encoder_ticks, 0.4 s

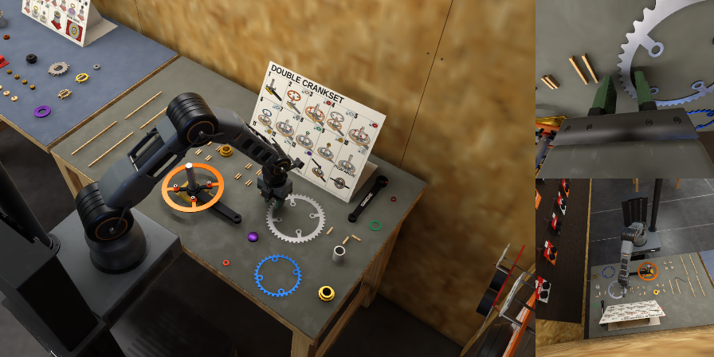R joints 26 47 99 0 34 -24, 487 -205 27, 0 0 -100, -4 -100 0, 31. Torso joints 584. Base. Camera -281 -723 1273, 51 36 -78, 58 -82 0
2340,2586,3170,2047,2432,1780,31,584,0,0,2048

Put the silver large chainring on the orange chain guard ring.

2341,2602,3166,2047,2420,1780,31,584,0,0,2048
